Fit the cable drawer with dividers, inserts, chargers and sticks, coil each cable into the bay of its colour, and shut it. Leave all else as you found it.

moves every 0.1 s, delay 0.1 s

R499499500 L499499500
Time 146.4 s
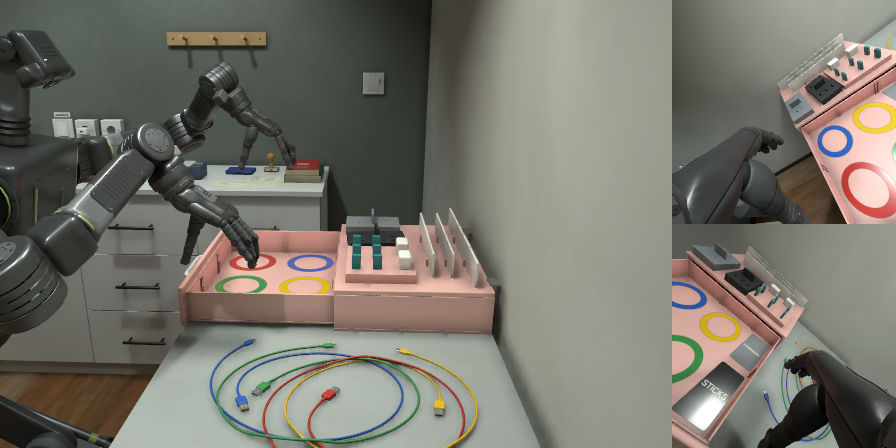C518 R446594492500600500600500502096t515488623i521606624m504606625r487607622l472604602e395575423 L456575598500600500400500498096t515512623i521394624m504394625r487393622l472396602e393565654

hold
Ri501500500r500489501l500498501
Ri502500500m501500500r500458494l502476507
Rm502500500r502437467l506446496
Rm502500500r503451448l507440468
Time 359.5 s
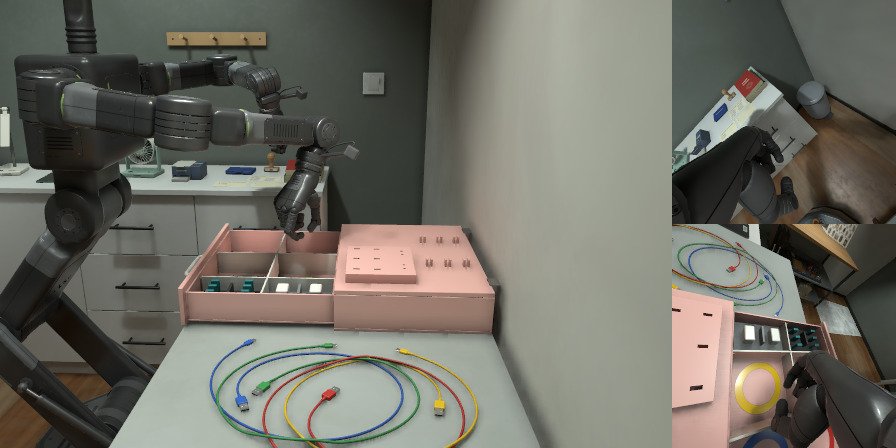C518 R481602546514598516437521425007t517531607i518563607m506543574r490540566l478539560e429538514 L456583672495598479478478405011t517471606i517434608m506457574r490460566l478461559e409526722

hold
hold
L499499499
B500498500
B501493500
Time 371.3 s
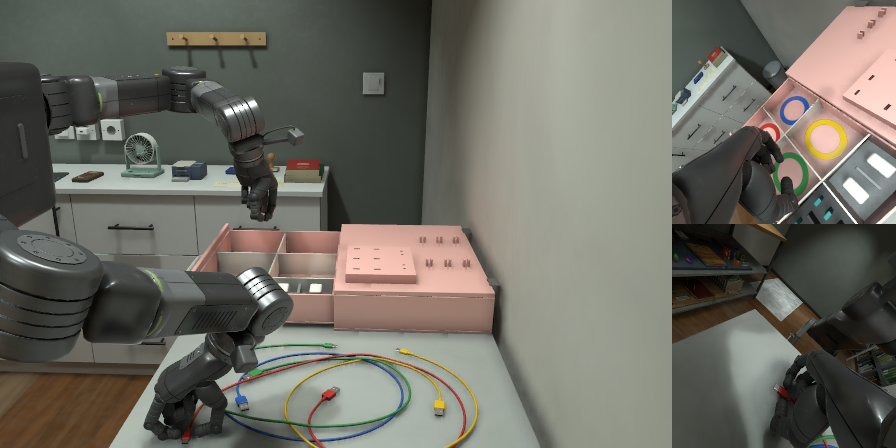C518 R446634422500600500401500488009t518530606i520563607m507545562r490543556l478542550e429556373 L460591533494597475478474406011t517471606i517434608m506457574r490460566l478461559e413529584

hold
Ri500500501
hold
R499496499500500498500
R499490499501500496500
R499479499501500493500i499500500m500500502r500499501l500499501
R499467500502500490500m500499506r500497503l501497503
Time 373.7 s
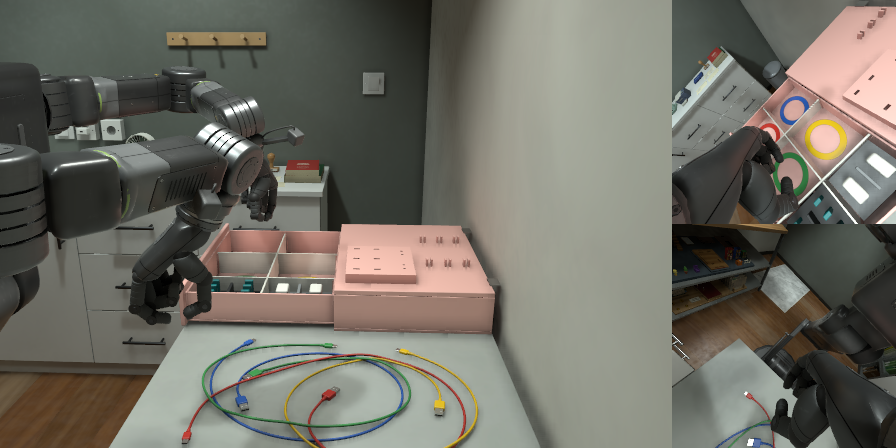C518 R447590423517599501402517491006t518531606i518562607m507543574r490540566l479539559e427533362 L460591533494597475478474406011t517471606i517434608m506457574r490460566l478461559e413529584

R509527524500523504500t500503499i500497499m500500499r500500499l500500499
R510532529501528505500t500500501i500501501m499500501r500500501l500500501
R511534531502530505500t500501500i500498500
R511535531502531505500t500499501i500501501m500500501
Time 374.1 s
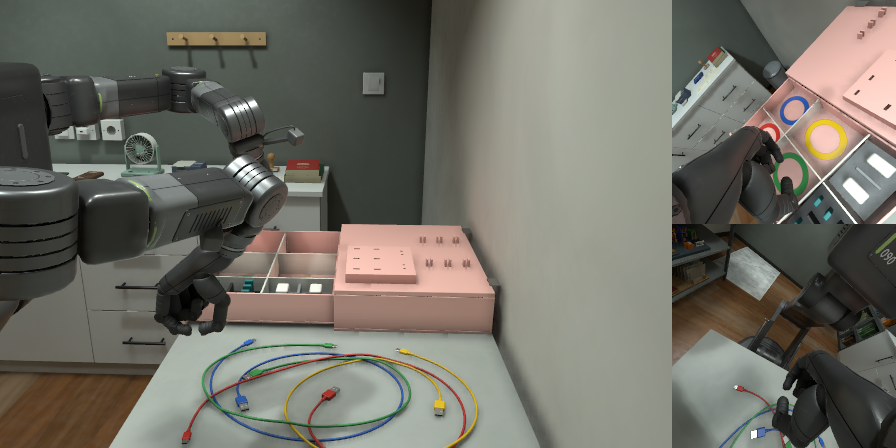C518 R450601433510599497403510523002t518534606i518560607m506543574r490540566l478539559e430539367 L460591533494597475478474406011t517471606i517434608m506457574r490460566l478461559e413529584

R511535530503531504500
R511534529503529504500
R510531526504527503500
R507523520503521502500
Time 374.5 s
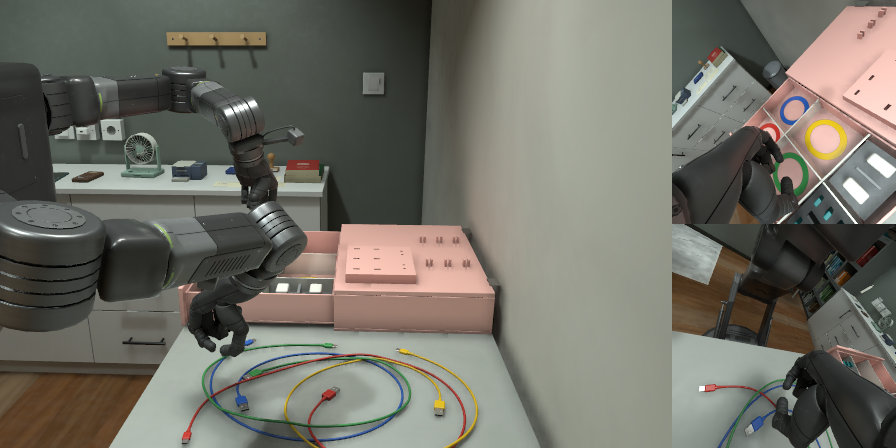C518 R455616446501600498422502563003t518533607i518560608m506543574r490540566l478539560e431551375 L460591533494597475478474406011t517471606i517434608m506457574r490460566l478461559e413529584

R505515514503515501500
R502507507502508500500
hold
hold
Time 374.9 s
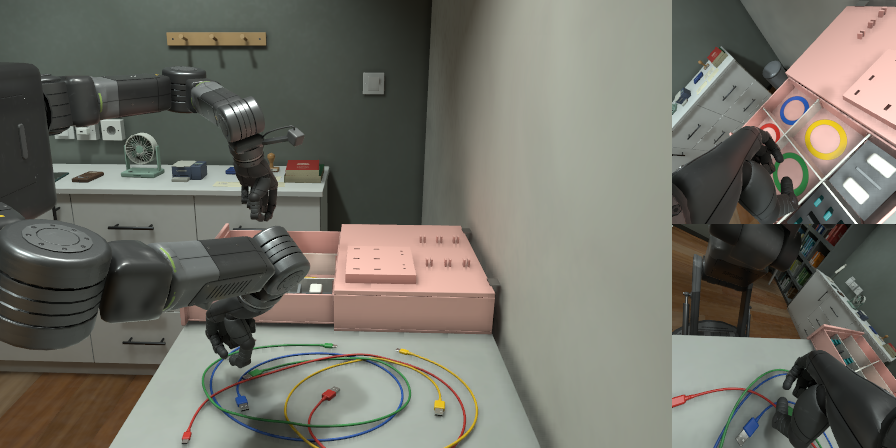C518 R457621450500600500432500573003t518533607i518560608m506543574r490540566l478539560e431554376 L460591533494597475478474406011t517471606i517434608m506457574r490460566l478461559e413529584

hold
R498503497
R496509496501499500500
R494516494
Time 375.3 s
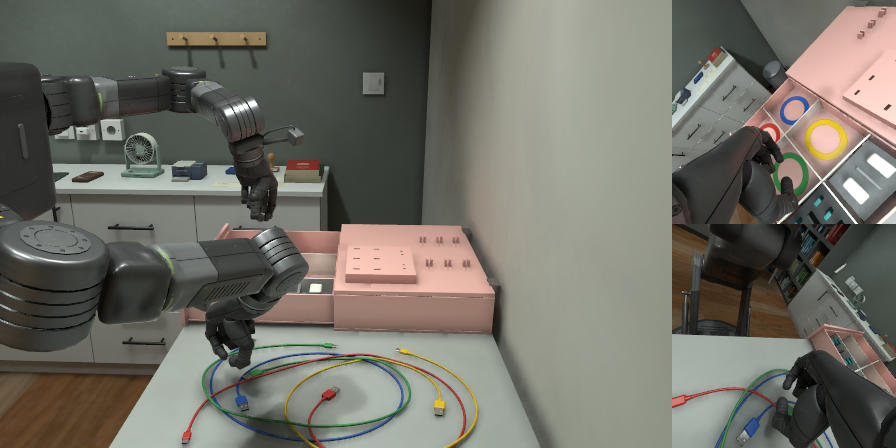C518 R456622450500600500432500573003t518533607i518560608m506543574r490540566l478539560e431555375 L460591533494597475478474406011t517471606i517434608m506457574r490460566l478461559e413529584

R494521493501500501500
R495522494
R497521496
R498515499
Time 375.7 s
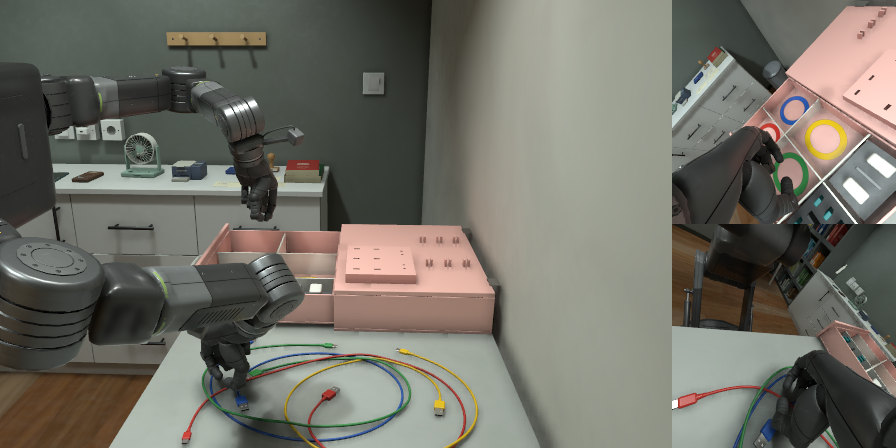C518 R454630447499600501432498573003t518533607i518560608m506543574r490540566l478539560e429559375 L460591533494597475478474406011t517471606i517434608m506457574r490460566l478461559e413529584

R499510500
hold
R499503498
hold
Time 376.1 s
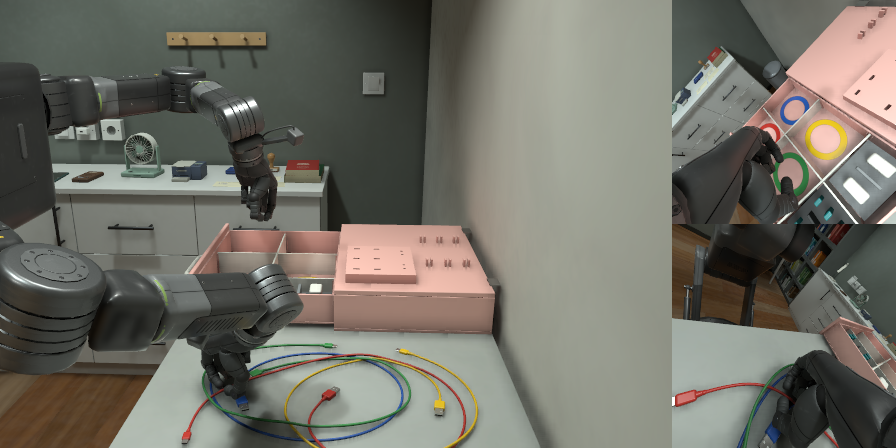C518 R454633448500600501432499573003t517534606i518560608m506543574r490540566l478539560e428561376 L460591533494597475478474406011t517471606i517434608m506457574r490460566l478461559e413529584

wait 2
Rt500498501
Rt500500501i500498500
Rt500504501i500495500
hold
Ri501495500
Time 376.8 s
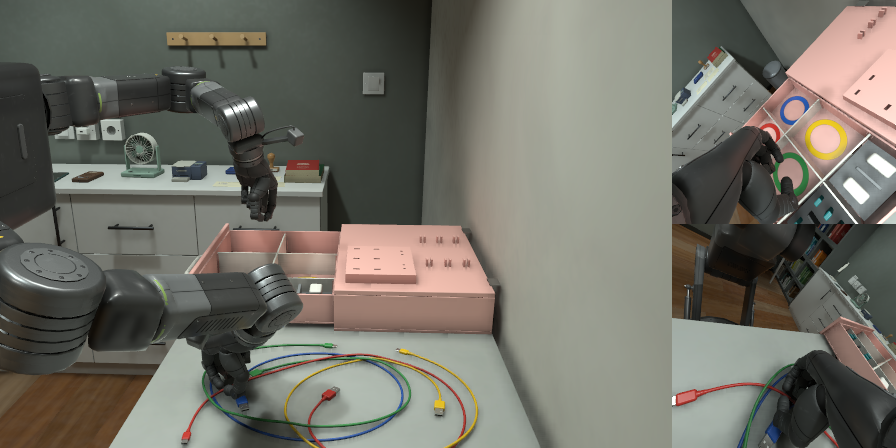C518 R455633448500600501432499573000t517537606i518557608m506543574r490540566l478539560e428561376 L460591533494597475478474406011t517471606i517434608m506457574r490460566l478461559e413529584

Rt501502500i501495500
Rt501502500i501495500
Rt500504500i500495499
Ri500495498
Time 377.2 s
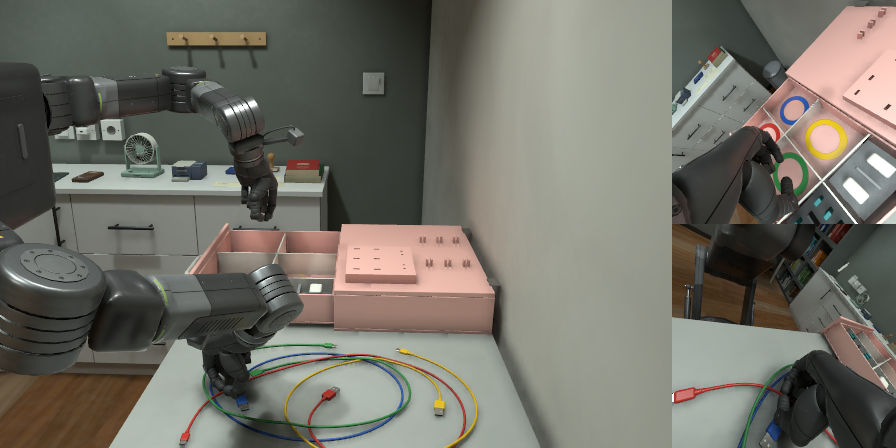C518 R455633448500600501432499573000t517537607i519553609m506543574r490540566l478539560e428561375 L460591533494597475478474406011t517471606i517434608m506457574r490460566l478461559e413529584

Rt500506499
Rt500501499i500499499
Rt501504497i501496497r500500499l501500499
Rt501507496i501494496m500500497r500500497l501500498
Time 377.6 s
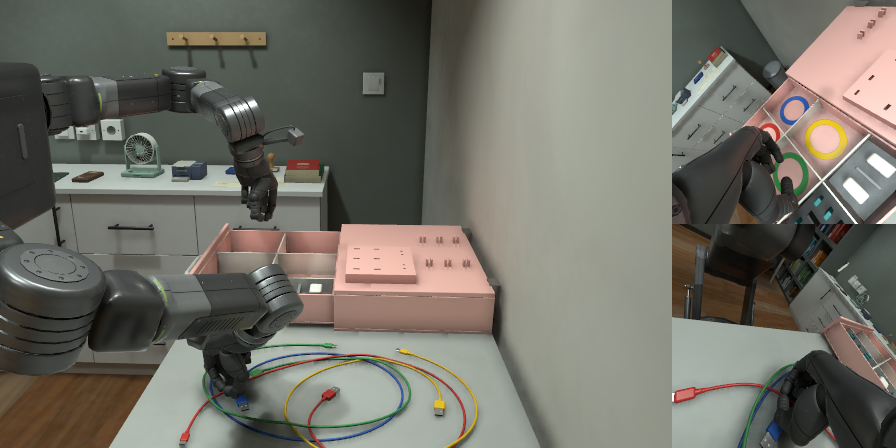C518 R455633448500600501432499573000t517538607i519552609m507543574r490540566l478539560e428561375 L460591533494597475478474406011t517471606i517434608m506457574r490460566l478461559e413529584

Rt501508495i501492495l501500497
Rt501508496m500500497r500500497
Rm500500497r500500497l500500498
Rm500500497r500500497l500500498
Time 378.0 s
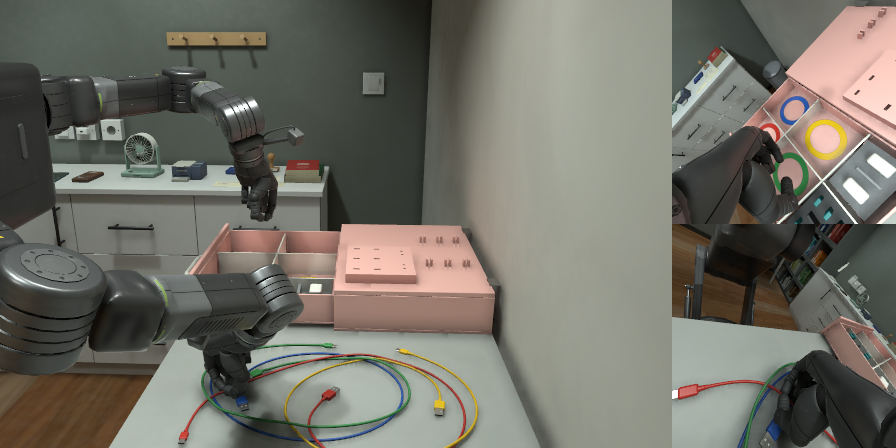C518 R455633448500600501432499573000t517538607i519551608m507543571r490540563l479539557e428561376 L460591533494597475478474406011t517471606i517434608m506457574r490460566l478461559e413529584

Rm500500497r500500497l500500498
R498500499m500500497r500500497l500501498
R498497499m500500497l500501498
R498491499m500500497r500501498l500501498
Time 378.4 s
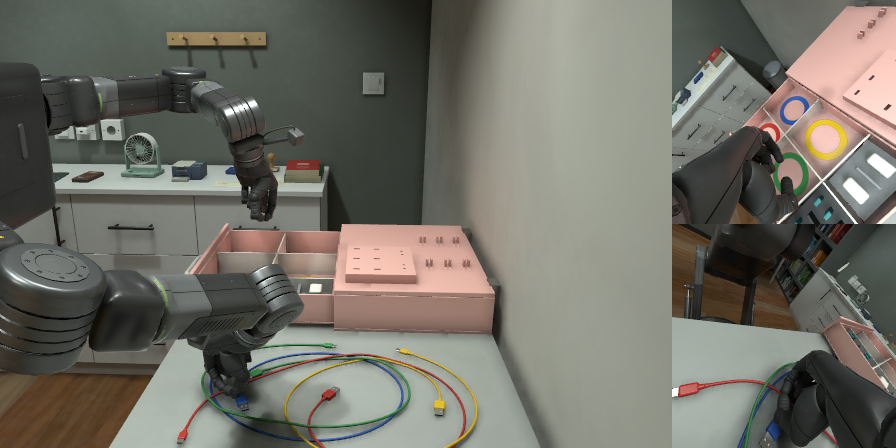C518 R455633448500600501432499573000t518538607i519551608m507544567r491540559l479540554e428561376 L460591533494597475478474406011t517471606i517434608m506457574r490460566l478461559e413529584

R499483500m500500497l500501498
R500477501500500500500m500501498r499501498
R500475502r499501499l500501499
R501478502499500499500m500501499
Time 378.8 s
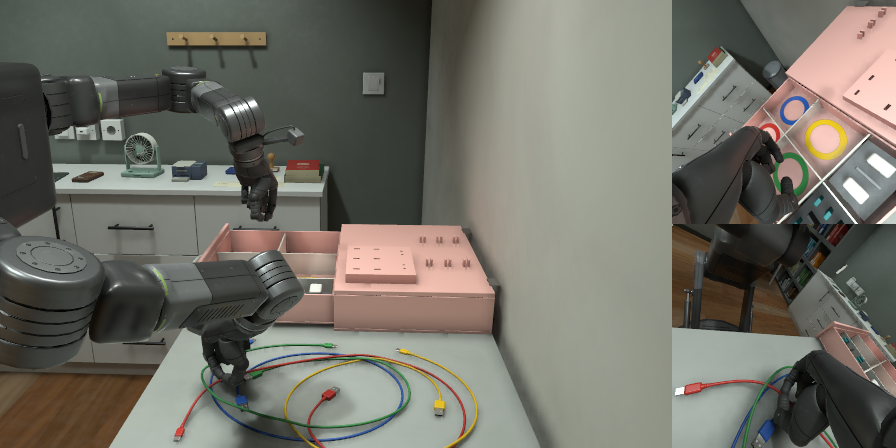C518 R455627448499600501432499573000t518538607i519551608m507544563r490541557l478541552e429558374 L460591533494597475478474406011t517471606i517434608m506457574r490460566l478461559e413529584

R501484501r500502499
R501490500
R499495500
hold
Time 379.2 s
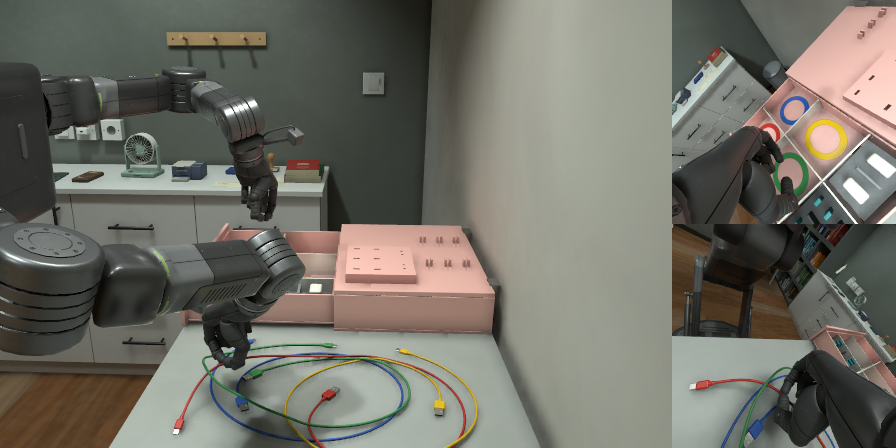C518 R455621449500600500432500573000t518538607i519551608m507545563r490543556l478542551e430555374 L460591533494597475478474406011t517471606i517434608m506457574r490460566l478461559e413529584

hold
hold
R499499503500502500500
R498499509500505500500
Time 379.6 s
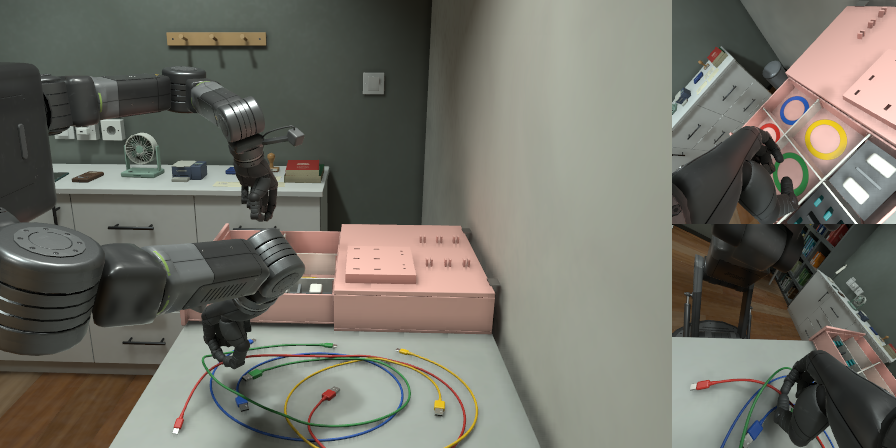C518 R455621449500600500432500573000t518538607i519551608m507545563r490543556l478542551e430555374 L460591533494597475478474406011t517471606i517434608m506457574r490460566l478461559e413529584

R496500517500509500500
R495501523500513500500
R494502526501516500500
R495505526501516499500
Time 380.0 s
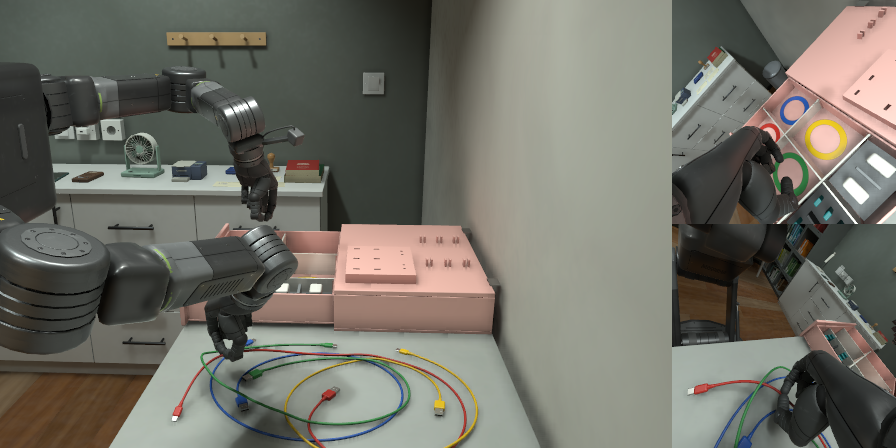C518 R454621456500600500442500582000t518538607i519551608m507545563r490543556l478542551e430555375 L460591533494597475478474406011t517471606i517434608m506457574r490460566l478461559e413529584

R495510522501514499500
R496514518500511499500
R498517510500508500500
R499518504
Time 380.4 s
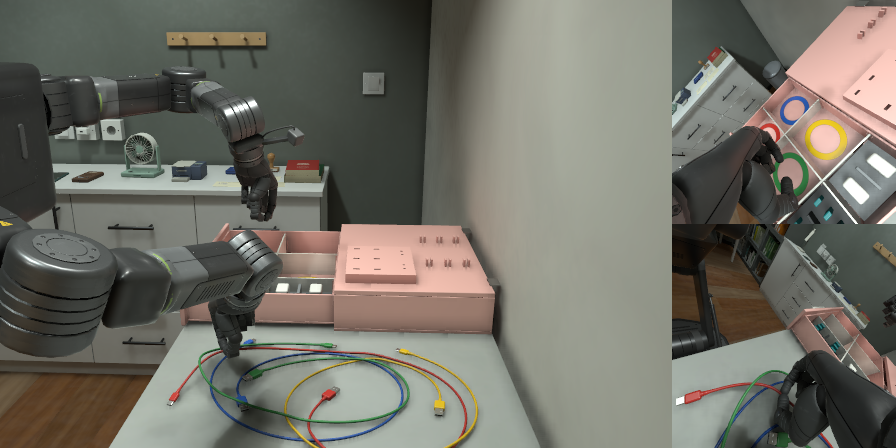C518 R453626465501600500458500591000t518538607i519551608m507545563r490543556l478542551e431558378 L460591533494597475478474406011t517471606i517434608m506457574r490460566l478461559e413529584

R499515501
R499510500
hold
R499501499500501500500
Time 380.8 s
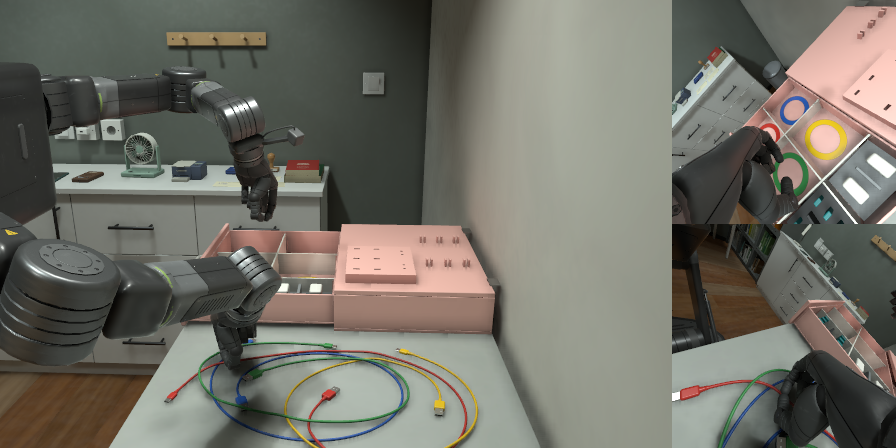C518 R453632466500600500460500592000t518538607i519551608m507545563r490543556l478542551e430561380 L460591533494597475478474406011t517471606i517434608m506457574r490460566l478461559e413529584

hold
hold
hold
R499499499
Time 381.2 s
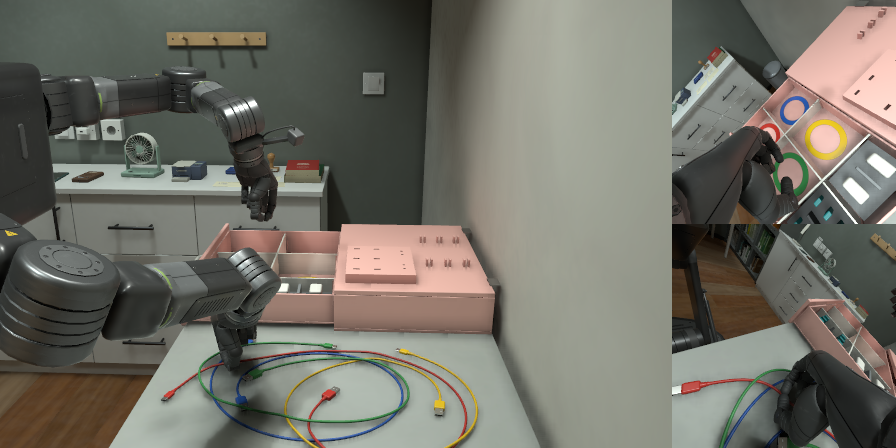C518 R453632466500600500461500592000t518538607i519551608m507545563r490543556l478542551e430561380 L460591533494597475478474406011t517471606i517434608m506457574r490460566l478461559e413529584

hold
hold
hold
hold
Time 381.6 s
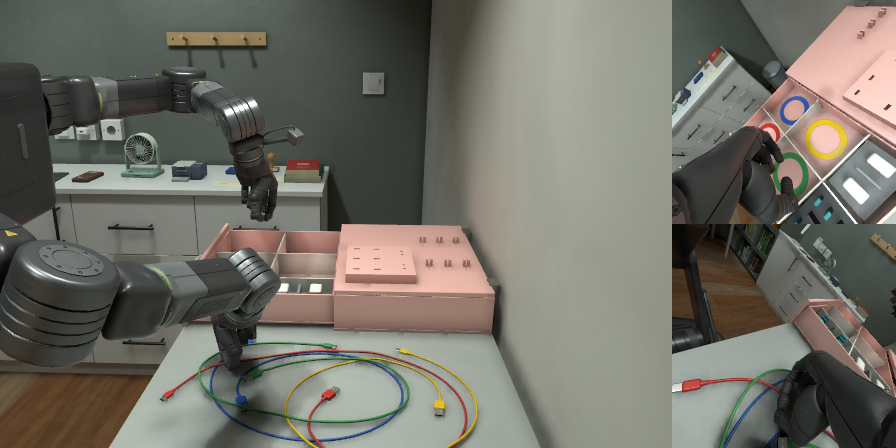C518 R453632466500600500461500592000t518538607i519551608m507545563r490543556l478542551e430561380 L460591533494597475478474406011t517471606i517434608m506457574r490460566l478461559e413529584

hold
hold
hold
hold
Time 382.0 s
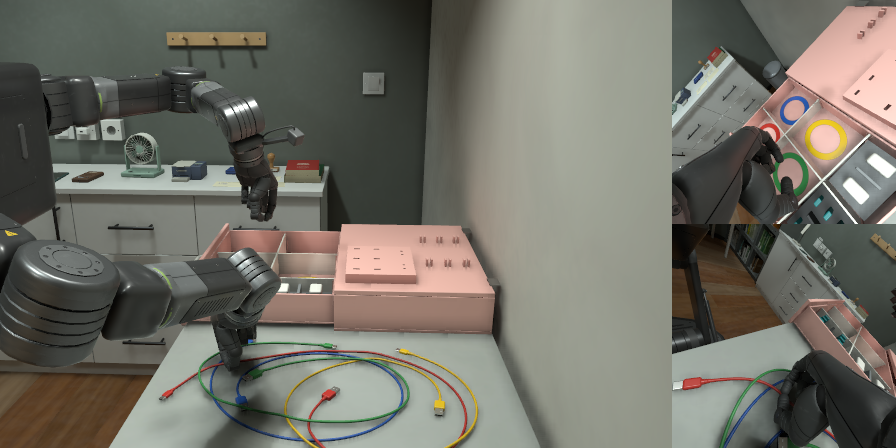C518 R453632466500600500461500592000t518538607i519551608m507545563r490543556l478542551e430561380 L460591533494597475478474406011t517471606i517434608m506457574r490460566l478461559e413529584

hold
hold
hold
hold
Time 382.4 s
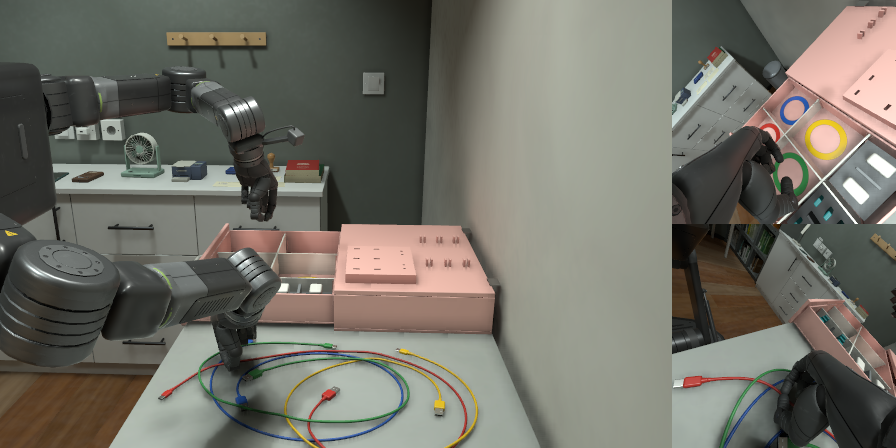C518 R453632466500600500461500592000t518538607i519551608m507545563r490543556l478542551e430561380 L460591533494597475478474406011t517471606i517434608m506457574r490460566l478461559e413529584

R499501499t501507496i501494496
R499502499t500503498i500499498m500500502r500498502l500500501
R499502499t500498499i499506499m500499507r500498506l501498505
Rt500495500i499509500m499499510
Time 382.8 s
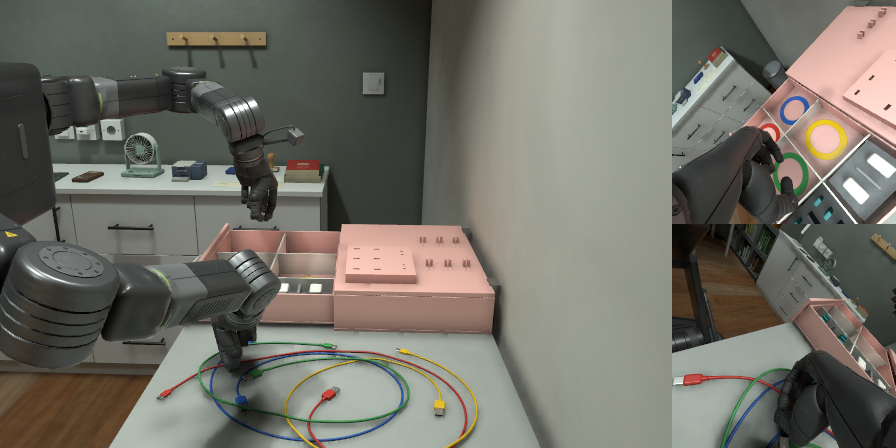C518 R453633465500600500461500592000t517538606i519554608m507544565r490541559l478541553e430562380 L460591533494597475478474406011t517471606i517434608m506457574r490460566l478461559e413529584

Rt500494500i499509500r500499504l500499503
Rt500496500i499505500m500500505r500500502l500500502
Rt500499500i500501500m500500502r500500502
Rr500500502l500500502
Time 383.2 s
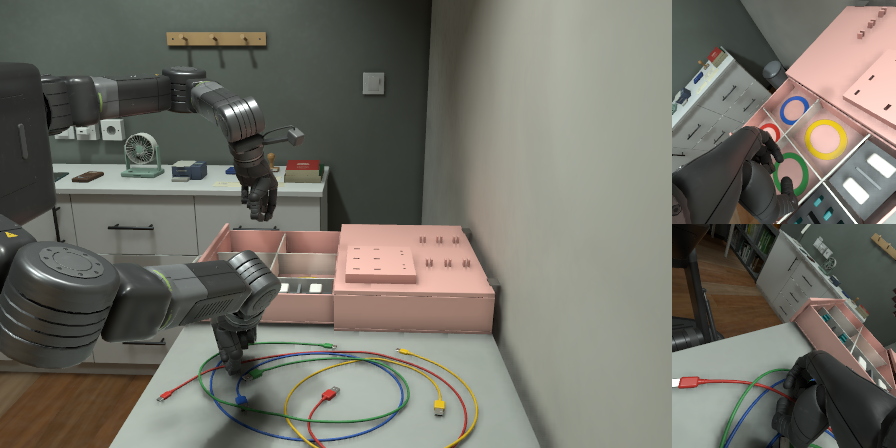C518 R453633465500600500461500592005t517533606i518562608m506544574r490541564l478540558e430562380 L460591533494597475478474406011t517471606i517434608m506457574r490460566l478461559e413529584

Rr500500502
Rr500500502
Rl500499501
R499496500t500494500i499505500
R499491500500500499500l501499501e503491499
R499482499499500499500
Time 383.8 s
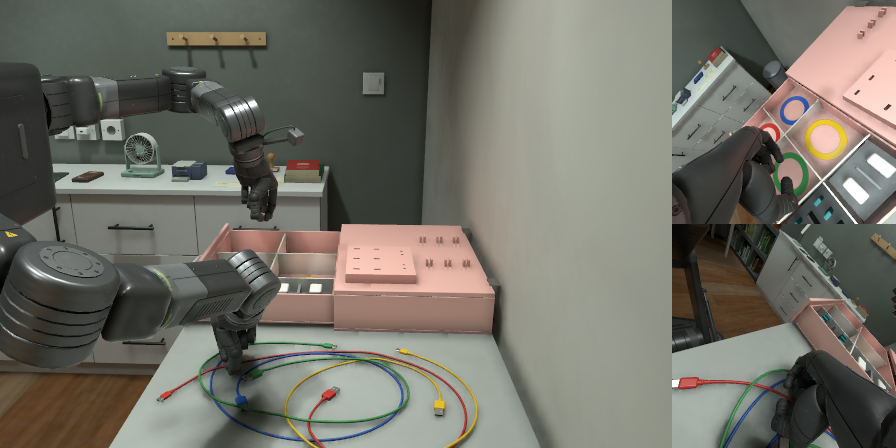C518 R453632466500600500461500592009t517530606i518564608m506544574r490540566l478539559e430562380 L460591533494597475478474406011t517471606i517434608m506457574r490460566l478461559e413529584

R500473498497499498500
R501464496495498498500
R502458493494496497500
R504455490494493497500
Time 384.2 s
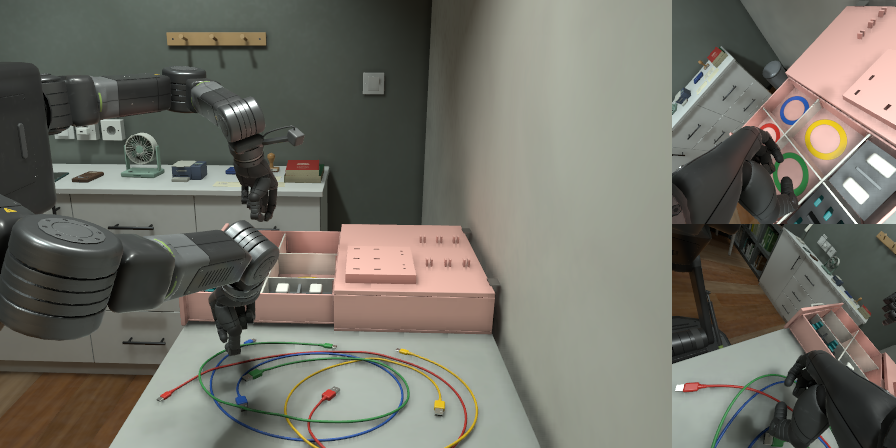C518 R453621465503600495459505591013t517527606i517566608m506544574r490540566l479539560e432554379 L460591533494597475478474406011t517471606i517434608m506457574r490460566l478461559e413529584

R505453487494491497500
R506453485495490498500
R506456484496491498500
R504463487497492498500
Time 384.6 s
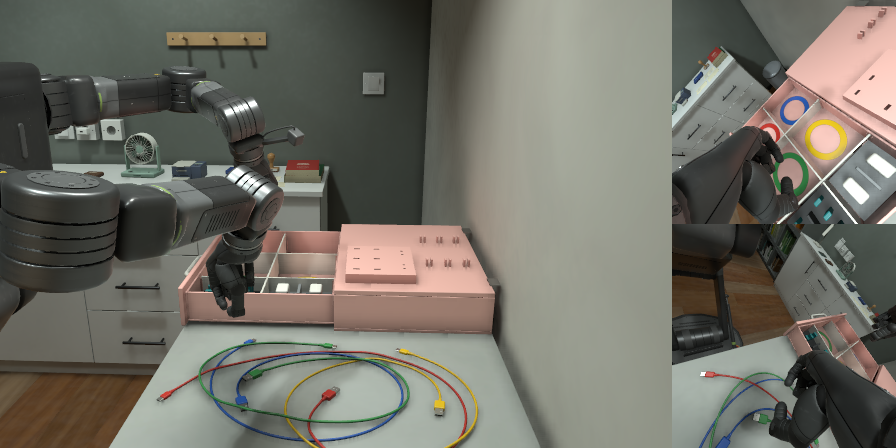C518 R456601459508599488448514584013t517527606i517566608m506544574r490540566l479539560e435540377 L460591533494597475478474406011t517471606i517434608m506457574r490460566l478461559e413529584

R502473490497494498500
R501484494
hold
hold
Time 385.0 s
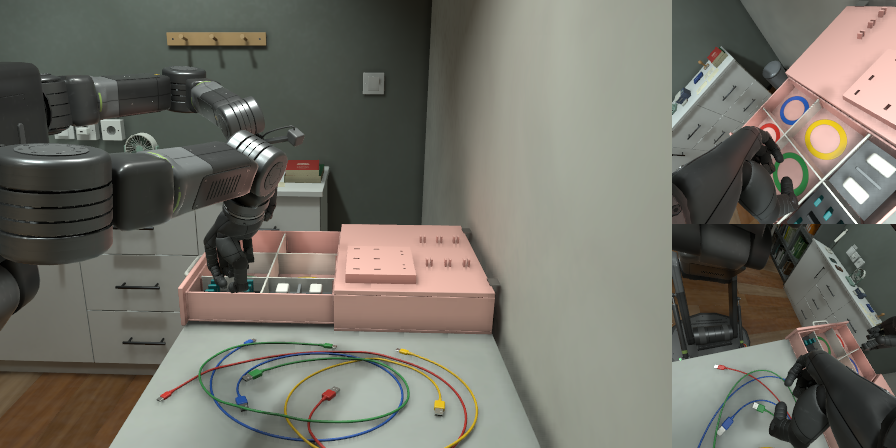C518 R457594456511598486444518581013t517527606i517566608m506544574r490540566l479539560e435535376 L460591533494597475478474406011t517471606i517434608m506457574r490460566l478461559e413529584

hold
R499499500
R499500499500499500500 L499499498t500498500i500503500
R497505495t500503499i500497499m500500499l500500499 L502500493501500500500t500498499i500502499r500500499
R494513490500498500500t500501500i500499500m500500501l500501500 L507502486502500500500t500498500i500502500
R490524483499497500500m500500501l500500501 L514505475504500499500t500498499i500502499
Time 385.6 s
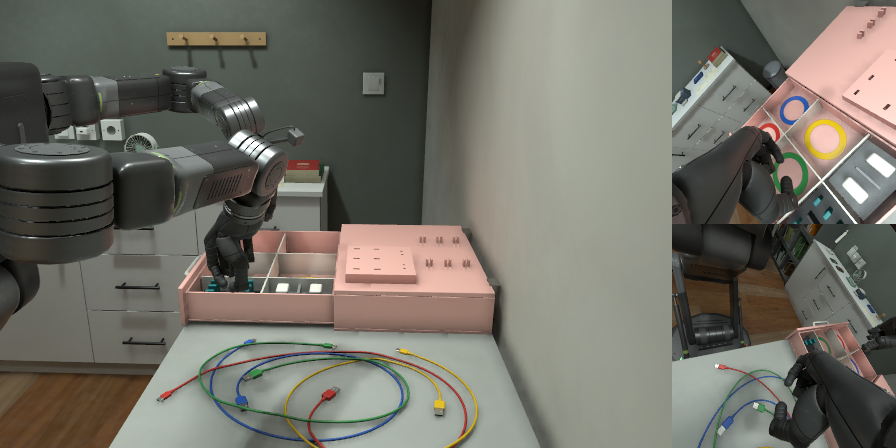C518 R457595455511598486443518580011t517528606i518565607m506544574r490540566l479539559e434536375 L461591531494597475478475406008t517470606i518436607m506457574r490460566l478461559e416529582

R488534477499496499500l500500501 L519507466505500499500t501496498i501505498m500500497r500500498l501500498
R486539473498495499500 L523509458506501498500t500501500i500501500m500499500r500500501l500500501
R486539474499495499500 L524510455506501498500t500498500i500503500m500500499r500500499l501500500e540498451
R488530480499496500500 L525510454506501498500t500502501i500498501m500500502r500500501l500500501e537493448
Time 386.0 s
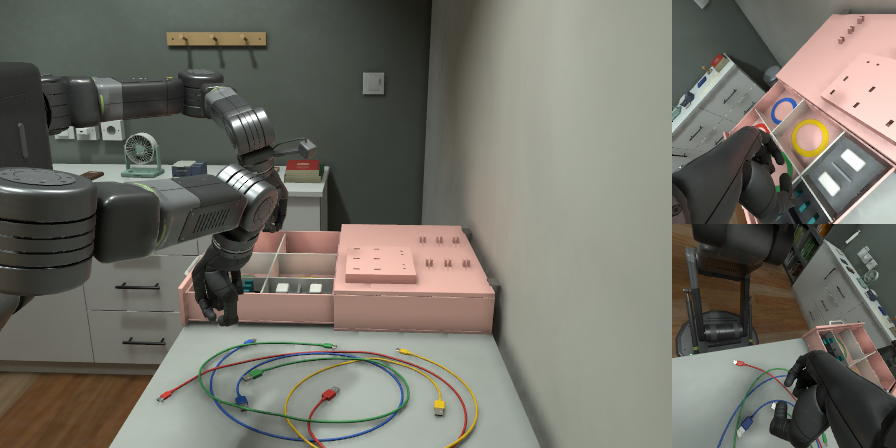C518 R453607448512598485439519577011t517528606i517566608m506543574r490540566l479539560e432541370 L468594520495598481478480404005t518467605i518439606m506457572r490460565l479461558e426530572

R492520486499497500500 L525509455506500498500t500501501e533496444
R495510492 L525510455506500498500e529498441
L525511455506501498500e524498440
L526511456506501498500e519502440
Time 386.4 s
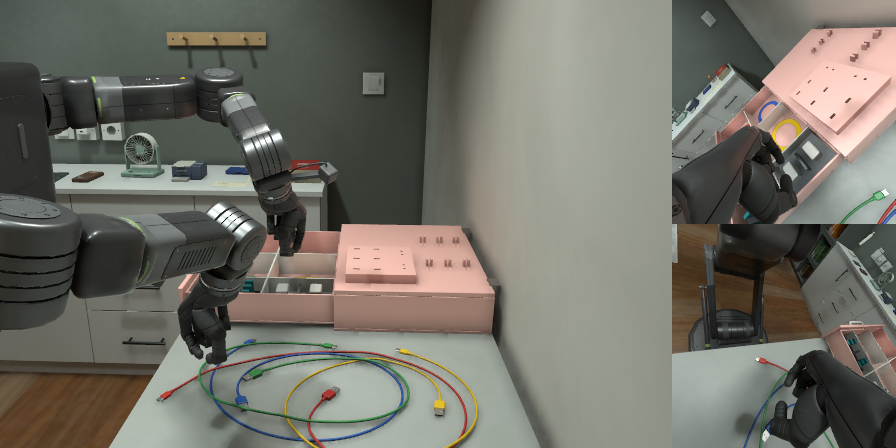C518 R450616442513598484436520574011t517528606i517566608m506543575r490540566l479539560e429545367 L479599500497600491477490403007t518469606i518437608m506457574r490460566l479461559e442528544

L524512457506501498500
L520518464505500498500
L514525474504500498500
L508531486
